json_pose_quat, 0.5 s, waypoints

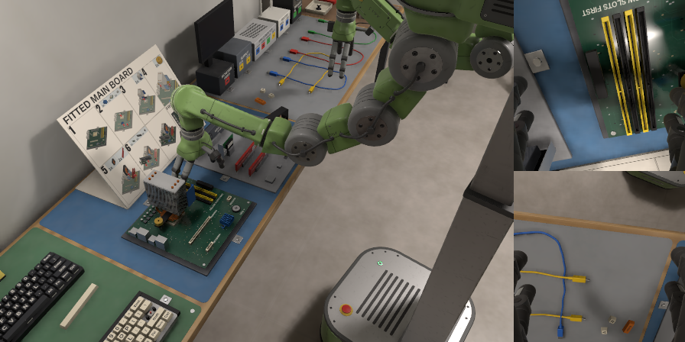R 481 -236 158, 0 0 -100, -34 94 0, 126, tips 18 -74 147, 18 74 147, -18 74 147, -18 -74 147. L 568 359 46, 2 0 -100, 7 100 0, 126, tips 11 73 146, 18 -74 147, -18 -74 146, -18 74 147. Base. Camera -148 958 930, 46 -56 -69, -78 -63 -2
{"right": {"position": [0.481, -0.236, 0.158], "rotation": [0.002, 0.175, -0.985, 0.001], "gripper": 0.126, "thumb": [0.018, -0.074, 0.147], "index": [0.018, 0.074, 0.147], "middle": [-0.018, 0.074, 0.147], "ring": [-0.018, -0.074, 0.147]}, "left": {"position": [0.568, 0.359, 0.046], "rotation": [0.010, 0.035, 0.999, 0.001], "gripper": 0.126, "thumb": [0.011, 0.073, 0.146], "index": [0.018, -0.074, 0.147], "middle": [-0.018, -0.074, 0.146], "ring": [-0.018, 0.074, 0.147]}, "base": [0.000, 0.000, 0.000]}

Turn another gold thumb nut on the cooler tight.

{"right": {"position": [0.479, -0.237, 0.160], "rotation": [0.000, 0.169, -0.986, 0.002]}, "left": {"position": [0.557, 0.359, 0.043], "rotation": [0.000, 0.004, 1.000, 0.001], "thumb": [0.026, 0.075, 0.146]}}
